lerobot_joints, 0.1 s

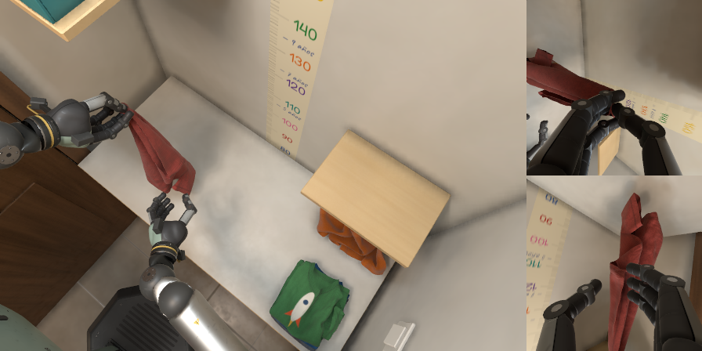R joints 81 53 -87 138 -32 -48 3, 536 -28 311, 75 51 -42, -64 72 -26, 36, tips 0 -28 145, 23 26 147, 0 26 147, -23 26 147. L joints 151 30 -113 114 -66 -1 -10, 601 100 560, 80 -7 -59, 59 -5 81, 0, tips 0 5 145, 23 6 143, 0 -12 150, -23 5 143. Torso joints 746. Base. Camera 450 -357 1176, 30 19 -94, 55 -83 1
{"right_j1.pos": 80.8, "right_j2.pos": 52.6, "right_j3.pos": -86.5, "right_j4.pos": 138.0, "right_j5.pos": -32.0, "right_j6.pos": -48.3, "right_j7.pos": 2.6, "right_grip.pos": 29, "right_thumb_x.pos": 0.0, "right_thumb_y.pos": -27.7, "right_thumb_z.pos": 145.1, "right_index_x.pos": 23.0, "right_index_y.pos": 26.1, "right_index_z.pos": 146.7, "right_middle_x.pos": 0.0, "right_middle_y.pos": 26.1, "right_middle_z.pos": 146.9, "right_ring_x.pos": -23.0, "right_ring_y.pos": 26.1, "right_ring_z.pos": 146.6, "left_j1.pos": 151.3, "left_j2.pos": 29.5, "left_j3.pos": -112.8, "left_j4.pos": 114.1, "left_j5.pos": -65.7, "left_j6.pos": -1.3, "left_j7.pos": -10.2, "left_grip.pos": 0, "left_thumb_x.pos": 0.0, "left_thumb_y.pos": 4.7, "left_thumb_z.pos": 144.6, "left_index_x.pos": 23.0, "left_index_y.pos": 5.6, "left_index_z.pos": 143.4, "left_middle_x.pos": 0.0, "left_middle_y.pos": -11.8, "left_middle_z.pos": 150.0, "left_ring_x.pos": -23.0, "left_ring_y.pos": 4.8, "left_ring_z.pos": 143.1, "t1.pos": 746.4, "forward.pos": 0.0, "left.pos": 0.0, "turn_left.pos": 0.0}

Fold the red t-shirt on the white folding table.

{"right_j1.pos": 78.9, "right_j2.pos": 47.3, "right_j3.pos": -88.3, "right_j4.pos": 137.0, "right_j5.pos": -28.6, "right_j6.pos": -57.9, "right_j7.pos": 7.6, "right_grip.pos": 27, "right_thumb_x.pos": 0.0, "right_thumb_y.pos": -27.1, "right_thumb_z.pos": 145.2, "right_index_x.pos": 23.0, "right_index_y.pos": 25.8, "right_index_z.pos": 146.8, "right_middle_x.pos": 0.0, "right_middle_y.pos": 25.9, "right_middle_z.pos": 147.0, "right_ring_x.pos": -23.0, "right_ring_y.pos": 25.9, "right_ring_z.pos": 146.6, "left_j1.pos": 151.4, "left_j2.pos": 29.5, "left_j3.pos": -112.7, "left_j4.pos": 114.0, "left_j5.pos": -65.7, "left_j6.pos": -1.2, "left_j7.pos": -10.3, "left_grip.pos": 0, "left_thumb_x.pos": 0.0, "left_thumb_y.pos": -9.0, "left_thumb_z.pos": 137.4, "left_index_x.pos": 23.0, "left_index_y.pos": 5.3, "left_index_z.pos": 143.9, "left_middle_x.pos": 0.0, "left_middle_y.pos": 6.1, "left_middle_z.pos": 142.6, "left_ring_x.pos": -23.0, "left_ring_y.pos": 4.5, "left_ring_z.pos": 143.7, "t1.pos": 745.2, "forward.pos": 0.0, "left.pos": 0.0, "turn_left.pos": 0.0}
